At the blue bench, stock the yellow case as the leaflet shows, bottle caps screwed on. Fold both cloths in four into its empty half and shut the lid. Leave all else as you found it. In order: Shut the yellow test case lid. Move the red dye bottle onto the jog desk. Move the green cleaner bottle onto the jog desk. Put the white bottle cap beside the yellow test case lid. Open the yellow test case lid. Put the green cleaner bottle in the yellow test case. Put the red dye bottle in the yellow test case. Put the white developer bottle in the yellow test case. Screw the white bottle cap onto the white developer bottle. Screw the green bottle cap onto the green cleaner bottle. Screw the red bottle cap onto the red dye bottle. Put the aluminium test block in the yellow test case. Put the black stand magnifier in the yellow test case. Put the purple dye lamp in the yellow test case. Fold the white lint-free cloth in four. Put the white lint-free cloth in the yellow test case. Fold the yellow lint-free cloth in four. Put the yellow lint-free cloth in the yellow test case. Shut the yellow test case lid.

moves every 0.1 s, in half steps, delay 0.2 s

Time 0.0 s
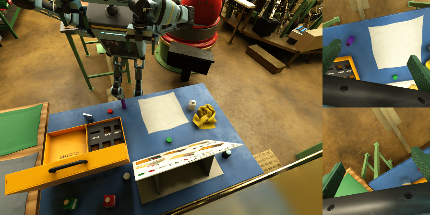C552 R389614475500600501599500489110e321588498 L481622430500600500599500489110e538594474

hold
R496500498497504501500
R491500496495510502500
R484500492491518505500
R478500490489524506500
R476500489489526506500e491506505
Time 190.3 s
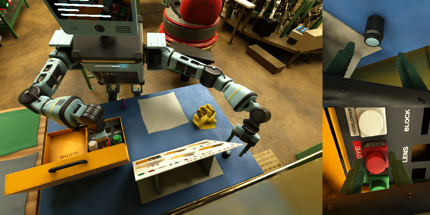C552 R438684337499600498434500575040e368642365 L598685326467585460577500436069e574640412

R500500500501400503500
R500500500501400503500
R500500500501400503500
R500500500501398503500
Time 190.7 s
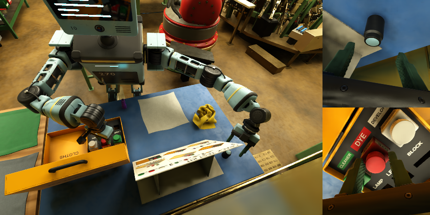C552 R438684337499600498400499508040e368641365 L598685326467585460577500436069e574640412

R500500500501398503500
R500500500501400503500
R500500500501400503500
R500500500501400503500
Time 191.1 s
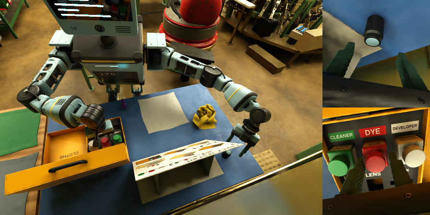C552 R438684337499600498423498436040e368640365 L598685326467585460577500436069e574640412

R500500500501400503500
R500500500501400503500
R500500500501400503500
R500500500502400501500
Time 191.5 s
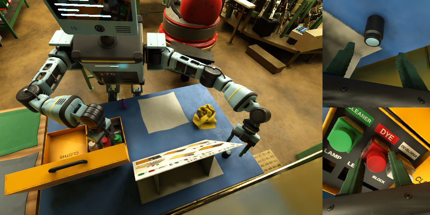C552 R438684337499600498488498401040e368639365 L598685326467585460577500436069e574640412

R500500500502400501500
R500500500501400503500
R500500500500400504500
R500500500501400503500
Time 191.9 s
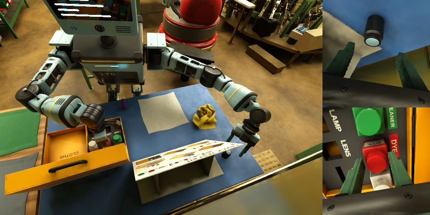C552 R438684337499600498552499415040e367639365 L598685326467585460577500436069e574640412

R500500500501398503500
R498500499501402503500
R500500500501434503500
hold
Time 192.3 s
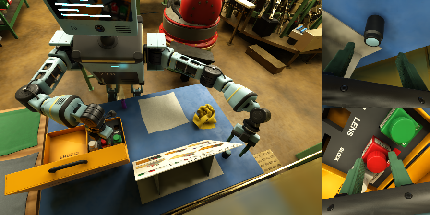C552 R438684337499600498597500475040e367638365 L598685326467585460577500436069e574640412

R500500500500496500500
R500500500500500500460
hold
hold
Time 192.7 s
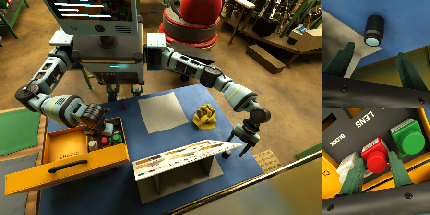C552 R438684337499600498600501495040e367638365 L598685326467585460577500436069e574640412

hold
hold
hold
R500502500500508500500
R500502500500528500500
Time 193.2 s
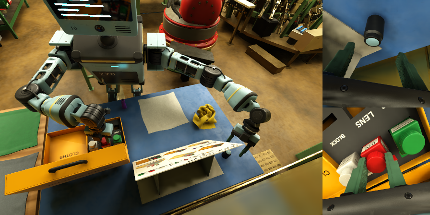C552 R438684337499600498600501495029e367638365 L598685326467585460577500436069e574640412

R500504500499550497500
R500506500499566497500
R500504500499574497500
R500504500499578497500
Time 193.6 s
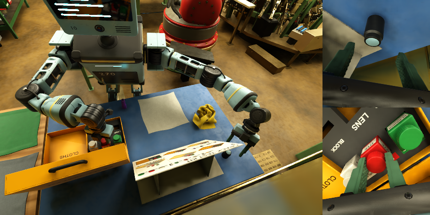C552 R438684337499600498595501468029e368639365 L598685326467585460577500436069e574640412

R501504498499578497500
R501504498499578497500
R501504498497578497500
R500504500497578497500
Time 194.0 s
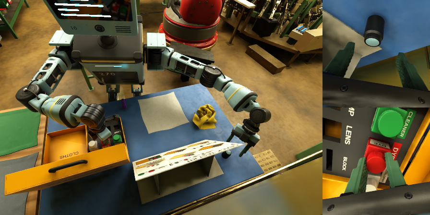C552 R438684337498600499562500421029e368639365 L598685326467585460577500436069e574640412

R498504499497578497500
R499504497499578497500
R499504497499578497500
R499504497497578497500
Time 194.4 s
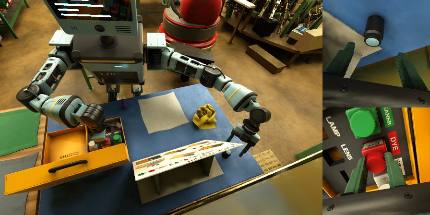C552 R438684337499600499500499400029e368640365 L598685326467585460577500436069e574640412

R499504497496578498500
R499504497498578499500
R499504497498578499500
R499504497498580499500
